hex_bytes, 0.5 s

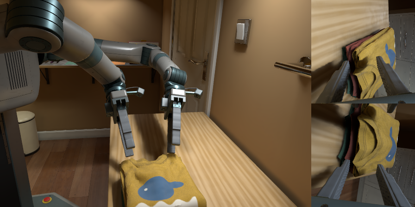R -65 348 575, 30 62 -73, 11 -78 -62, 56. L 64 347 598, -4 62 -79, 11 -78 -62, 56. Base. Camera 1215, 1 34 94, 100 -3 0

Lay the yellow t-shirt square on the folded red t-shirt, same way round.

83F91667BA0780D8628F07B491A686A0380B7A78F3800800800
